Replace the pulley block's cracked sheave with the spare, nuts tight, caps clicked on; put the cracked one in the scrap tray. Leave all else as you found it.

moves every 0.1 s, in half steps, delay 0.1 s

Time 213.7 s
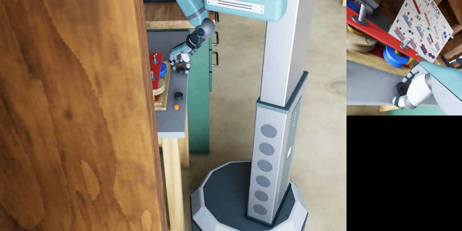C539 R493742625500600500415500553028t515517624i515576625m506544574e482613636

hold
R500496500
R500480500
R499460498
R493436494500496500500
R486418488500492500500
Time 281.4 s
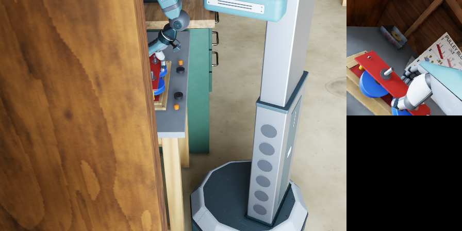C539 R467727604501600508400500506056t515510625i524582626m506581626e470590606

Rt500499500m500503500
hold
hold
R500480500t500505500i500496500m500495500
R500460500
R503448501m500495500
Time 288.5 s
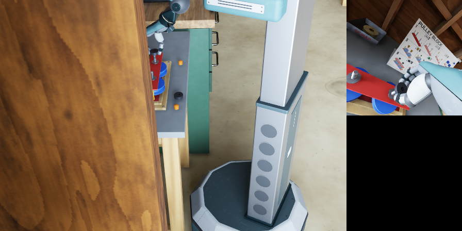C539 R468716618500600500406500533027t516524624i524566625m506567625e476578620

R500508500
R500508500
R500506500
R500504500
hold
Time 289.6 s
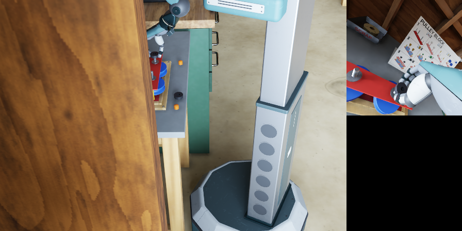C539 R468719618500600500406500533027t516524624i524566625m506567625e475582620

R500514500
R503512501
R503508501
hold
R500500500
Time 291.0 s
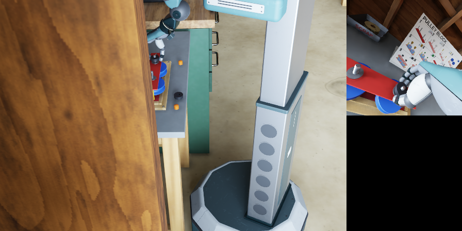C539 R468722618500600500406500533042t516517625i524575626m506575625e475584620

Rm500501500
hold
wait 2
R482504495497496493500
R463506490496492486500
R458502488497492488500
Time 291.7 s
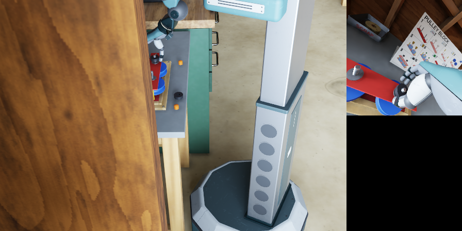C539 R465723617505600499405505531047t515515625i524577626m506577625e474583618

R463498490498494496500
R465498500t501507499
R468500512t499509499
R471500523500504500500t497510499
R481500532500506500500t495509499
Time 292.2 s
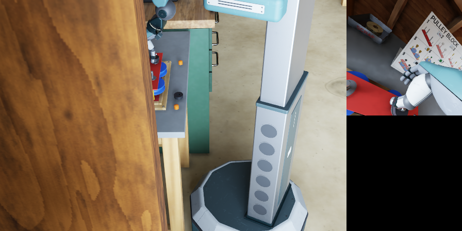C539 R457723618507600498405507530046t522516624i524577626m506577625e474581617

R494500537500510500500t491506499
R511500536500510500500t491502500
R523500529500510500500t493498500
R530500520501508502500t498496501
R533500505t502495501
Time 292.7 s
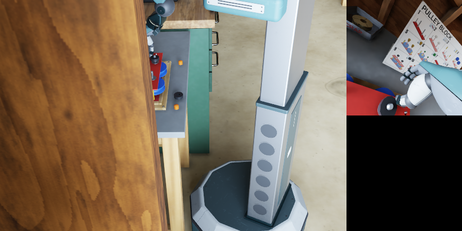C539 R459723626506600497408507538039t512522624i524577626m506577625e477581623

R533500495t503494501
R529500485t504494501
R525502476499496498500t505493501
R515502469499494498500t507493500
R504500468500492500500t508495500
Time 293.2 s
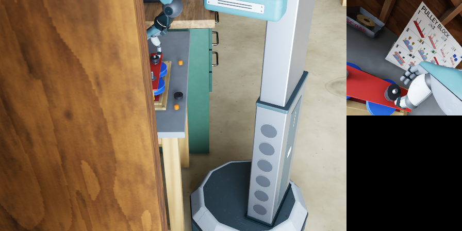C539 R466723622507600497407507536046t511515624i524577626m506577625e476582622

R492500471500490500500t508498500
R482500473500490500500t507502500
R472498481500492500500t504504500
R469498489t501505500
R467498499t500506500
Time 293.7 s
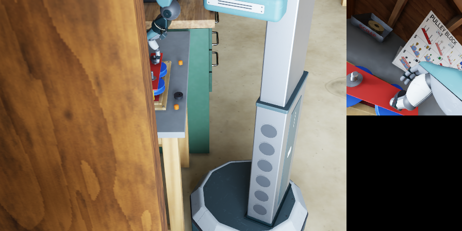C539 R461723616507600498405507529050t520511625i524577626m506577625e474581616

R467500510t498508500
R473500523501504502500
R481500532501506502500t495508499
R496500537500508500500t492505499
R511500536500510500500t491502499
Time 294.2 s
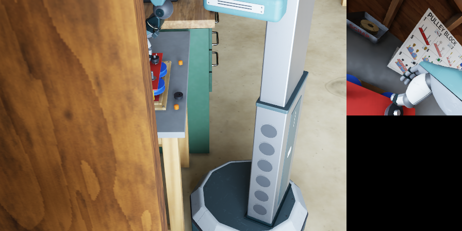C539 R456723622507600498406507533040t520522624i524577626m506577625e475580619

R522500530500510500500t492499500
R530500520500508500500t494496500
R534500507t500496501
R533502495t502495501
R529502485t504496501
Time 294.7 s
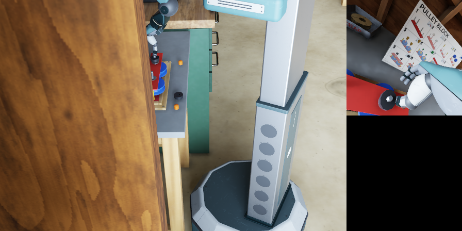C539 R462723626506600497408507538041t512521624i524577626m506577625e477581624

R523500477500496500500t504495501
R513500470500494500500t506494501
R504500468500492500500t508496501
R491500469500490500500t508499500
R482500473500490500500t507502500
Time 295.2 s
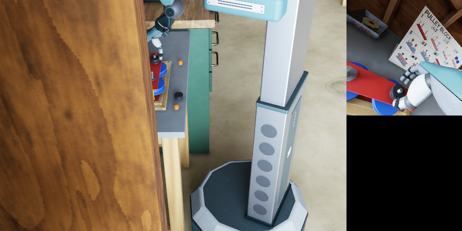C539 R465723619507600498406507532049t514512625i524577626m506577625e475582619

R472500481500492500500t505504500
R467500490t504506500
R465498500t501507499
R467498510t498507499
R473498523500504500500t496507499
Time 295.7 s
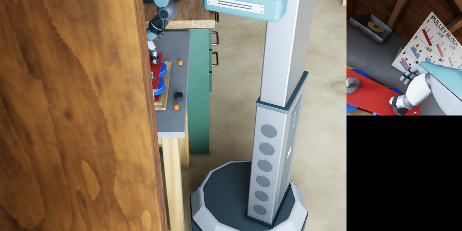C539 R458723617507600498405507529047t522515624i524577626m506577625e474581616

R481500532500506500500t495506499
R494500537500508500500t492504500
R509500535500510500500t491501500
R522500530500510500500t492498500
R530500520500508500500t496496500
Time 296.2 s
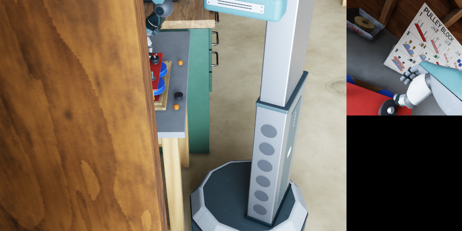C539 R458723625507600497407507536040t514522624i524577626m506577625e476580622

R533500505t500496501
R533502495t502495501
R529502485t503495501
R525500476500496500500t504493501
R521500469500494500500t505493501
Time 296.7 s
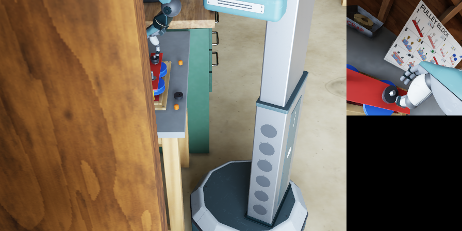C539 R465723624507600497407507537043t510519624i524577626m506577625e476581623

R517500464500492500500t507495501
R511500476500494500500t507498500
Rt502501500
Rt499503500
Rt498503500
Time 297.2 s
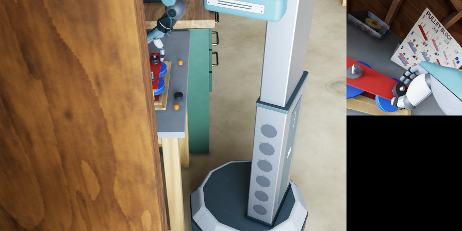C539 R468723619507600498406507533046t517515625i524577626m506577625e475582620

R497500497
R483502490500496500500
R469504485500492500500
R465504485500492500500
R465500489500494500500
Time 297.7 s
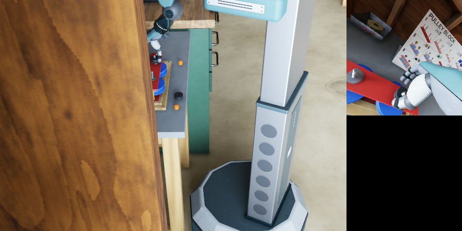C539 R463724616507600498405508529049t515512625i524577626m506577625e474582617

R463500501t501507499
R465500511t499509499
R471500523501504502500t497510499
R480500530501506502500t494509499
R496500537500508500500t492505499
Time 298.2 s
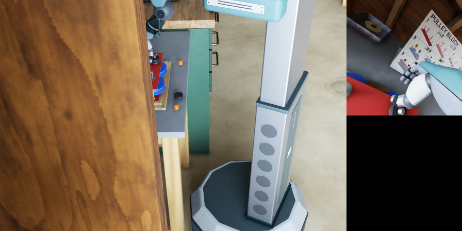C539 R456723620507600498405507531041t519521624i524577626m506577625e474581618

R510500537500510500500t493501500
R522500530500510500500t494498500
R530500520500508500500t497496501
R534500507t501495501
R535502496500502500500t502493501
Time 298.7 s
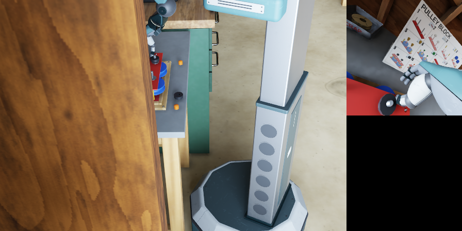C539 R461723626507600497408507537037t512524624i524577626m506577625e477581624

R530502485500500500500t504491501
R525502476500496500500t505490501
R515500469500494500500t507491501
R505500467500492500500t509494501
R491500469500490500500t509498500
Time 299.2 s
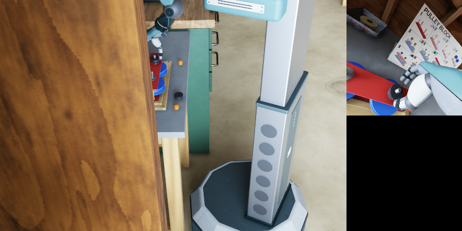C539 R466723620507600498406507534050t513512625i524577626m506577625e475582621

R482500473500490500500t507502500
R474500481500492500500t503504500
R471500489t500505500
R470498500
R470498511t498505499
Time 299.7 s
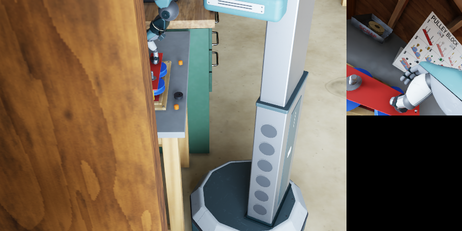C539 R460724616507600498404507528048t520513625i524577626m506577625e474582616

R473500523500504500500t496506499
R482500529500506500500t494506499
R495500535500508500500t492504500
R511500536500510500500t492501500
R524500531500510500500t493499500
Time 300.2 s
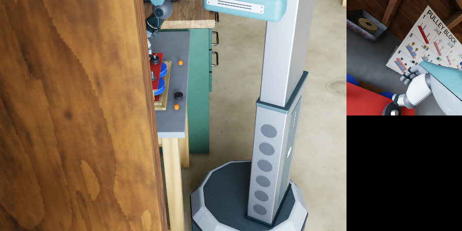C539 R456723623507600498406507534039t517522624i524577626m506577625e475581621

R532500519500508500500t495496500
R533502505t498496500
R533502496t500494501
R530502485t502493501
R526502475500496500500t503492501
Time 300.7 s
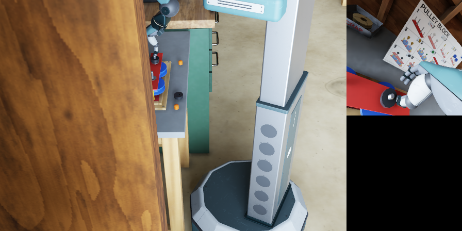C539 R463723625506600497408507538040t510521624i524577626m506577625e476582624

R515500469500494500500t505493501
R505500467500492500500t508494501
R491500469500490500500t509498501
R482500473500490500500t508501501
R474500481500492500500t506504500
